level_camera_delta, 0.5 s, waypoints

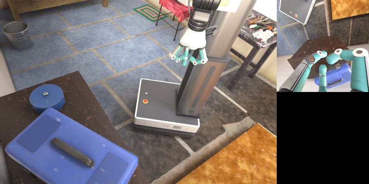R 214 477 565, 0 100 0, -12 0 -99, 11, tips 0 4 145, 16 9 111, -15 9 111. Camera 823, 7 76 65, 100 -9 0

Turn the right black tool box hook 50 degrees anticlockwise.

R463499489489504503499t500495501i501501498m499501497
